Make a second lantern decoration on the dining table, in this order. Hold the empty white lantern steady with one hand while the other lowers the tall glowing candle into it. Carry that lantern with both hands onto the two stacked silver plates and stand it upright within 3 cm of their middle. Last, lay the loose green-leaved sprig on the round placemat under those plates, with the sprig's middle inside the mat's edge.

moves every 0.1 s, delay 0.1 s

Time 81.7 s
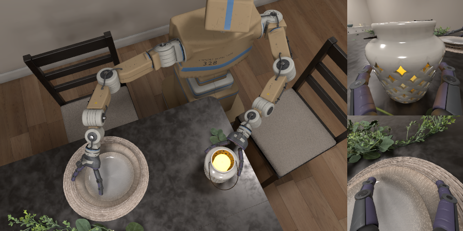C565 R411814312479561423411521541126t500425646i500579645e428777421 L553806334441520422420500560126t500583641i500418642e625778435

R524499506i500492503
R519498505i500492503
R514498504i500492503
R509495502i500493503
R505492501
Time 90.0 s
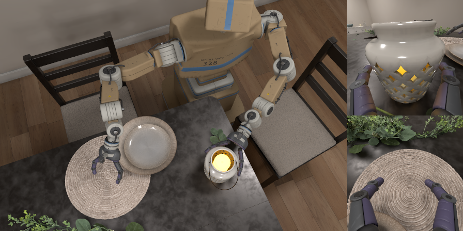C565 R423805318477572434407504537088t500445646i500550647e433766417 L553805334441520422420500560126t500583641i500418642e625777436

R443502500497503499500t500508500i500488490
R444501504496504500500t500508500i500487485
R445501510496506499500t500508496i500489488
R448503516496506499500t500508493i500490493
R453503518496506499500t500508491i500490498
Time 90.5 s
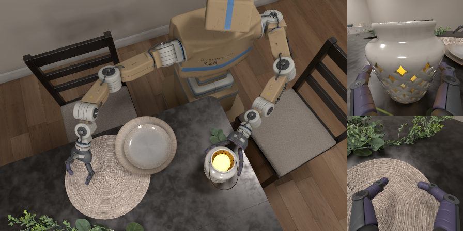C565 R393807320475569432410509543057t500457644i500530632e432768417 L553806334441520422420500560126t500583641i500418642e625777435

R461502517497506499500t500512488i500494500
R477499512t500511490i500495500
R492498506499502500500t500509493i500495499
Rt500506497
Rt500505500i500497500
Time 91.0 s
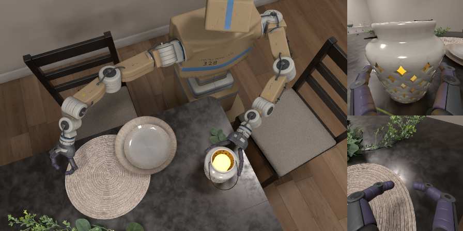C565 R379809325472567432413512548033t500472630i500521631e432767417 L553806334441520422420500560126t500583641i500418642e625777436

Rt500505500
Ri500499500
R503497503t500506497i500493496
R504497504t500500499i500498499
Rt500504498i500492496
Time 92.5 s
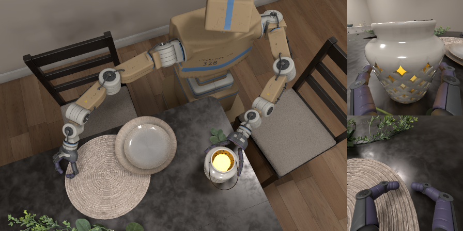C565 R379821323471567432413512548022t500480630i500519630e431773417 L553805334441520422420500560126t500583641i500418642e625777436

R508503504
R513501505
R517501507500500500500
R522501509
R529502511
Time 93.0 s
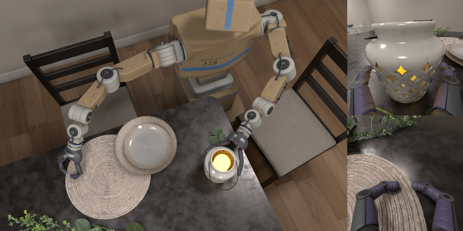C565 R384822324470566431413511548026t500481630i500523632e426777424 L553805334441520422420500560126t500583641i500418642e625778435

R534502512i500494499
R536502512i500492498
R535502512i500491498
R536502512i500490497
R536502512i500490497
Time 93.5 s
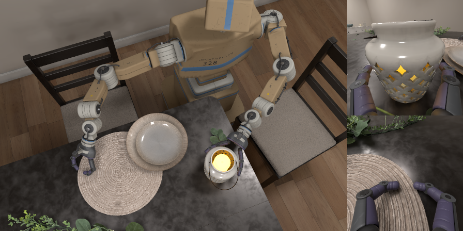C565 R400822328470566431413511548027t500480630i500524632e423785431 L553806334441520422420500560126t500583641i500418642e625778435

R535502511i500490496
R535502511i500490496
R534502511
R531501510
R527501509i500493497
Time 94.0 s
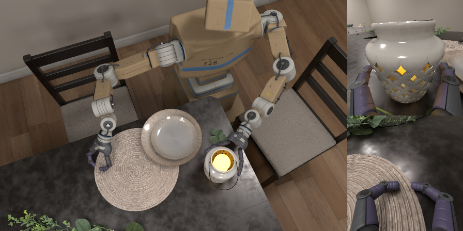C565 R417822333470566431413511548021t500481630i500519631e423785432 L553806334441520422420500560126t500583641i500418642e625778435

R521500507
R516500506
R510497504i500494497
R505494503i500495497
R500488503500500500500
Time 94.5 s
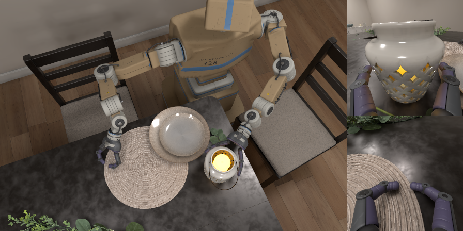C565 R424822335471567431413511548020t500481630i500517630e423784431 L553806334441520422420500560126t500583641i500418642e625778435

R497482503i500498498
R494476502i500504502
R493471502i500505503
R494474502
R497486502i500503501
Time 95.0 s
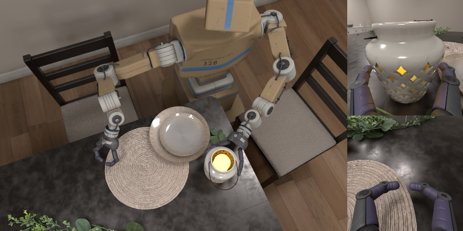C565 R422811335471567431413512548020t500481630i500517630e424781429 L553805334441520422420500560126t500583641i500418642e625777436

hold
hold
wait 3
R500498501
R499498500
hold
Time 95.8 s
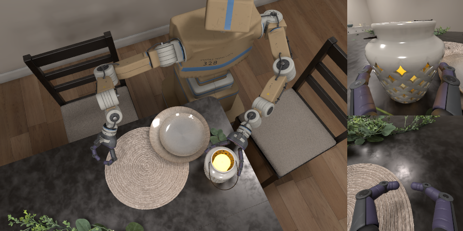C565 R421810335471567432413511548022t500480630i500519631e424780429 L553805334441520422420500560126t500583641i500418642e625777435

hold
R501498502
R504497502500499500500t500494500i500505500
R517491501499493500500t500486502i500517506
R533484500498487501500t500482510i500523515
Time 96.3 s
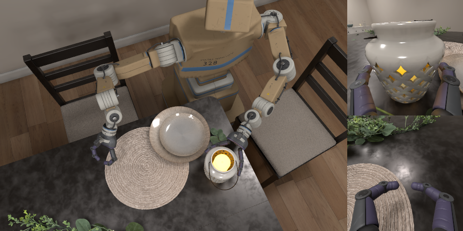C565 R424809335473567430411511545032t500475631i500524632e424780429 L553806334441520422420500560126t500583641i500418642e625777435

R544480500497482501500t500469515i500534515
R547479500497480501500t500468513i500532510
R548478500497480500500t500477506i500524503
R550477500497479500500t500487501
R550478500498479500500t500494499
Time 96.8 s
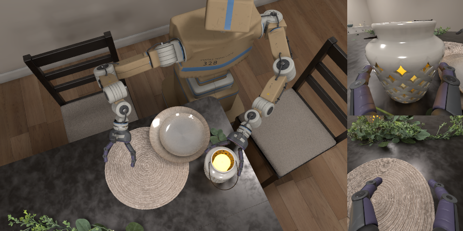C565 R448799334497562422401511512110t500438647i500565647e424778428 L553805334441520422420500560126t500583641i500418642e625778436

R549479500498479501500
R550480500497479501500t500498500
R550480500497480500500
R550481500497480500500
R550482500497480500500
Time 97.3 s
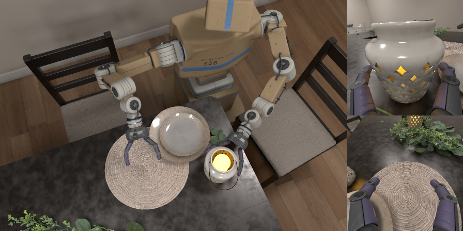C565 R474789333524559423403509476116t500433646i500566647e428772423 L553806334441520422420500560126t500583641i500418642e625778435

R550484500497480500500
R550484501497480500500
R552484501497480500500
R551485501497481500500e515485485
R552487501498481501500e517482485
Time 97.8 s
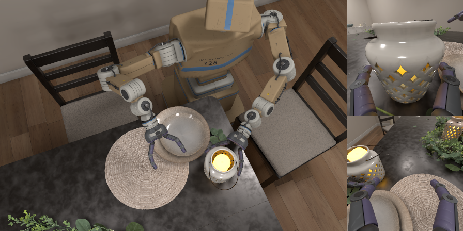C565 R501782333549556433417506444116t500433646i500566647e434765416 L553805334441520422420500560126t500583641i500418642e625777436

R551487502497481501500e520482484
R552487502497481500500e522486482
R552487501497481500500e525486481
R553488501498481500500
R550488501497482500500
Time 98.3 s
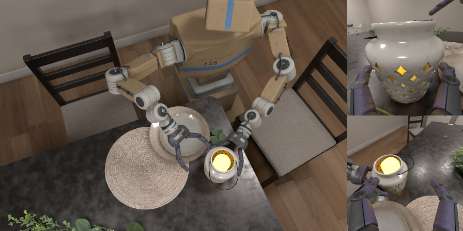C565 R528776334568555451440502420116t500433646i500566647e446756407 L553805334441520422420500560126t500583641i500418642e625777435

R547489502497484500500
R539490502498486500500
R523493502499492500500
hold
hold
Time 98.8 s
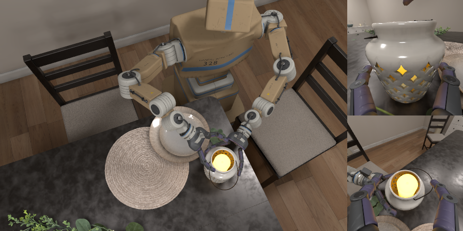C565 R544773334576554464457500410116t500433646i500566647e457752401 L553806334441520422420500560126t500583641i500418642e625777435

hold
R506509499
R511519496
R512523495
R511519497499500499500
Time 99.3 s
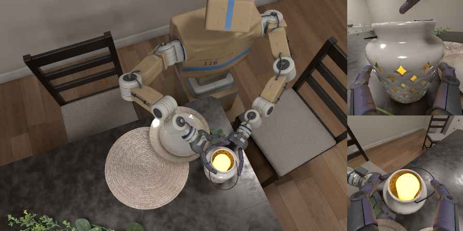C565 R548780332576554464457500410116t500433646i500566647e458755399 L553806334441520422420500560126t500583641i500418642e625777436

R509515498
R507511499
R504506500
hold
hold
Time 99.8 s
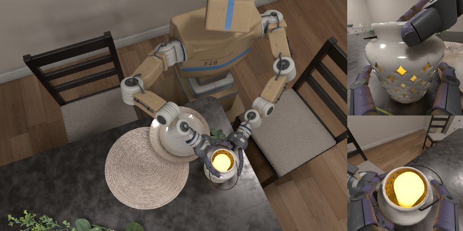C565 R550785331576553463457500410116t500433646i500566647e459758398 L553805334441520422420500560126t500583641i500418642e625777436

hold
Rt500506500i500495500 Lt500495503i500506503
hold
hold
Ri500496500 Lt500497502i500504503
Rt500501500i500496500 Li500504502
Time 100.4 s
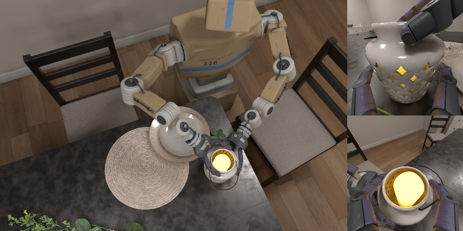C565 R550785331576553463457500410104t500440646i500561647e458758398 L553806334441520422420500560126t500578644i500424645e625777436

Rt500501500i500496500 Lt500497502i500504502
Rt500503500i500496500 Lt500496501i500506500
Rt500503500i500495500 Lt500495501i500505500
Rt500503500i500500499 Lt500495500i500504500
Rt500503500i500501500 Lt500499501i500501501
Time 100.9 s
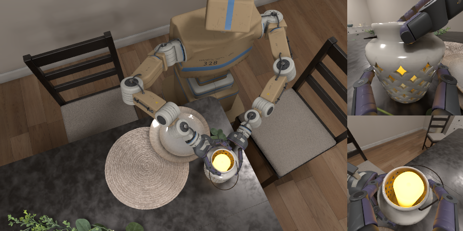C565 R550785331576553463457500410097t500443646i500557646e458758398 L553806334441520422420500560126t500573646i500430646e625777435

Rt500503500i500501500 Lt500496502i500507503
Rt500503500 Lt500493503i500512504
Rt500503500 Li500512503
Rt500505500i500487501 Li500510502
Rt500516500i500471500
Rt500527498i500456495
Rt500528498i500457495
Rt500529497i500456494
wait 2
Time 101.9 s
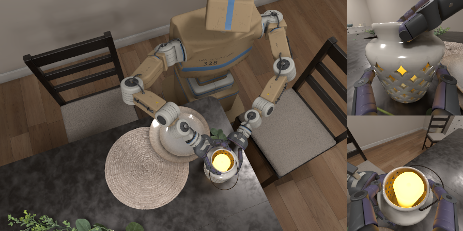C565 R550785331576553463457500410090t500449646i500555647e459758398 L553806334441520422420500560125t500572647i500431647e625777436

hold
R500488502 L501488502
R500477502 L501478502
R499469504 L499469504
R497470507500501500500 L497470507500501500500
R492477512500502500500 L493478511500503500500
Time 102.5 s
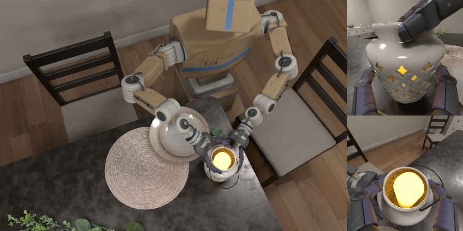C565 R550776332576553463456500410089t500449646i500555647e460753399 L552797335441520422420500560125t500572647i500431647e626771436

R487484516499503500500 L489485515500505501500
R481491523499505500500 L483492521500506501500
R475494529500507500500 L477495527500508500500
R471497534500508500500 L473498532500509500500
R469497536500508501500 L471498534500510500500
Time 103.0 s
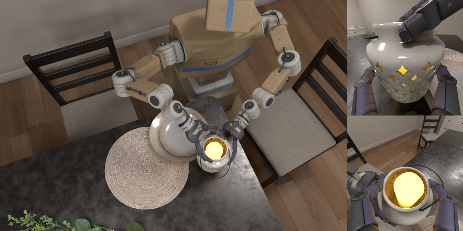C565 R539772343572553454446500416089t500449646i500555647e447754407 L542793346433520429428501569125t500572647i500431647e627766437

R468497536500508501500e472507523 L470498534500510501500
R468497536500509500500e474509523 L469498534501510501500
R468498537500509500500e476511522 L469499535501510501500
R469497537500509501500e481511518 L470499534500510500500
R471498534501508501500e484512515 L472499532500510500500
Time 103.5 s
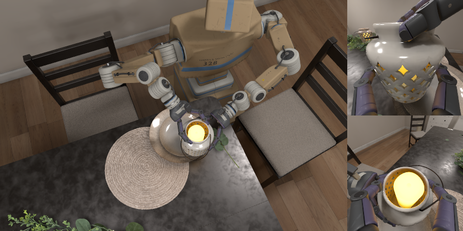C565 R522772361563553443433500426089t500449646i500555647e434760418 L525793363422520441440501580125t500573646i500432647e625764438

R473499531501507501500 L474501529500509501500
R479503524500506501500 L480505523501507501500
R487509517500504501500 L487510516501505500500
R494514510 L494515509500503500500
R497517506 L497519505
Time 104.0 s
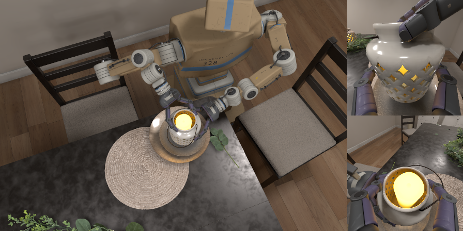C565 R512777371557553437426500433089t500449646i500555647e428766424 L516797374416520450449500586125t500572647i500432647e622767437

R499516503 L500518503
R500513502 L501515502
R501507502 L501508502
hold
hold
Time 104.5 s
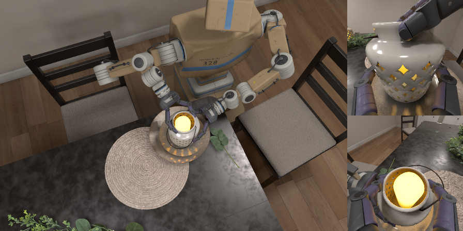C565 R512783372557553437426499433089t500449646i500555647e427770425 L516803374416520450449500586124t500572647i500432647e621771436

hold
R499502501501501500500t500514500i500477500 L500501501t500497501i500505501
Rt500501500i500500501 Lt500499500i500500501
Rt500498500i500502500 Lt500502500i500498500
Rt500497500i500504500 Lt500504499i500496500
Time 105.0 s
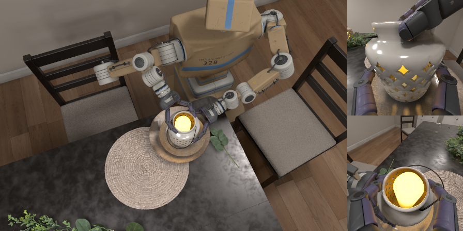C565 R512783372556553436426499433094t500446646i500556647e427770425 L515804374416520450449500586126t500573646i500430647e621772436

R499500501t500491500i500510499 Lt500511494i500488495
Rt500489500i500508500 Lt500514491i500485492
Rt500490500i500504500 Lt500510494
Rt500497500 Lt500504497
Rt500501500i500499500
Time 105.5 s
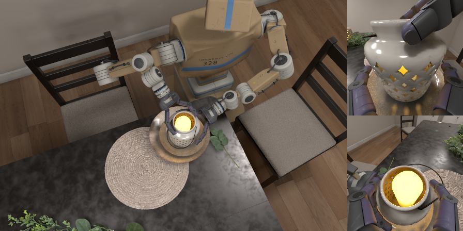C565 R511784372556553437425500433114t500433646i500564647e427770425 L515804374416520450449500586126t500587639i500415640e621771436

Rt500503500
hold
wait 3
R500496502 L515494510499499500500t500510492i500489493
R500494503 L531489520498497499500
R500493503 L542485525498496498500
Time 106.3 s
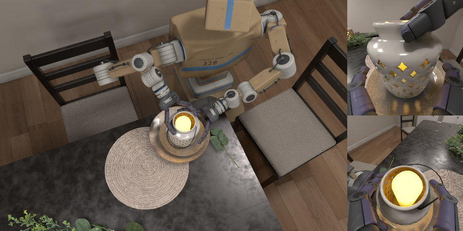C565 R511783372556553437426500433111t500436646i500563647e427769425 L521802377417520448448501585126t500594633i500407635e628768437

R500493503 L545485526498496498500
R499493503 L545487524500496498500
R499493503 L548488522502497497500
R499493503 L550489519504497496500
R499493503 L552490517506498495500
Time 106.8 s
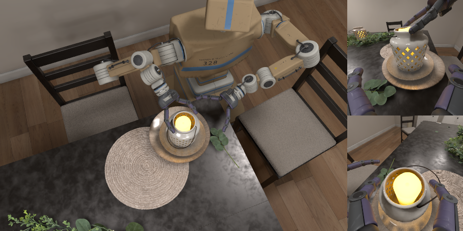C565 R511780373557553437426500433111t500436646i500563647e427769426 L545796388421524443442503581126t500597630i500404632e650757446

R499492503 L552491516507498495500
R500492503 L551491514508498495500e533478534
R500492503 L552492514508498494500
R499491503 L552492514509498494500
R498491503 L552492514509498495500
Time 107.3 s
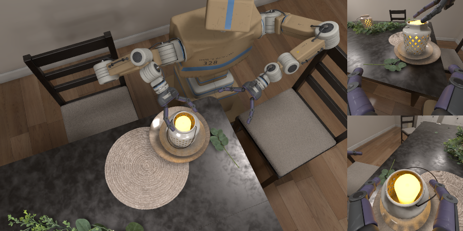C565 R510777374556553437426500433111t500436646i500563647e427767425 L571793396426539444439498579126t500597630i500404632e668747464

R499492503 L551492513508498495500
R499492503 L552492514508498495500e521492540
R499491503 L551492514509497494500
R499491503 L551491514509497494500
R499491503 L552491514509498494500
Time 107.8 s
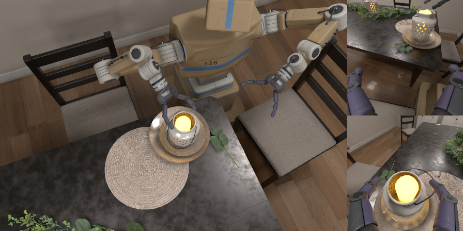C565 R509773375556553437426500433111t500436646i500563647e428766425 L598790402433552448435492576126t500597630i500404632e679744484

R499492502 L552493513508498495500
R499493502 L548493512508498495500
L530495509e506504512
L512497504e503504502
hold
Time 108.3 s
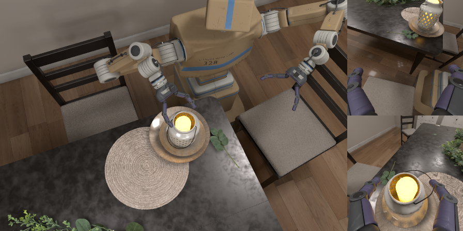C565 R509771375556553437426500433111t500436646i500563647e428764425 L616788407437561452433489574126t500597630i500404632e684746494

hold
hold
R500498502
L500499501
L500500500
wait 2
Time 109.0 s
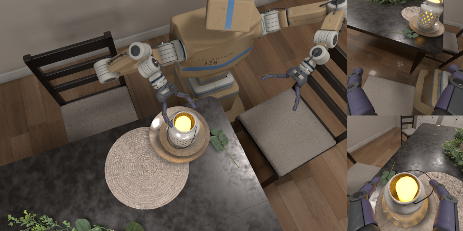C565 R509771375556553437426500433111t500436646i500563647e428764425 L616788407437561452433489573126t500597630i500404632e684746494

hold
R500498501 L500498501
R500493501e502497496 L500493502e502502496
R500486502e502490496 L499485502e505502494
R500478503e502482497 L500478502e505498492
R500471502499500500500e502476499 L500472501e503493492
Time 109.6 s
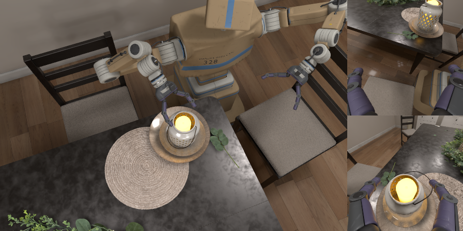C565 R509766375556553437426500433110t500436646i500563647e429760424 L616783407437561452433489574126t500597630i500404632e685746493

R500473501e502476499 L500473501e501491493
R500479501e501480499 L500479501e501490494
R500478501e501479500 L500478501e500488494
R500478501e501479500 L500478501e500487495
R500479501e501480500 L500480501e500488495
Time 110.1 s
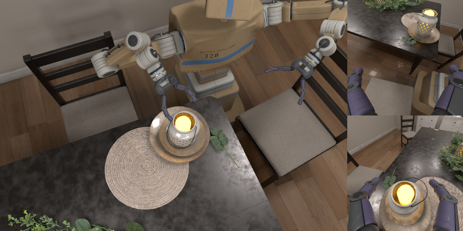C565 R509754375557553437426499433110t500436646i500563647e429749424 L616771407437561452433489573126t500597630i500404632e685740490

R501479501e501480499 L500480501e500489494
R501482501e500480500 L500482501e500491493
R501487501e498484501 L500487500e501495492
R500494501501500500500 Le500500493
hold
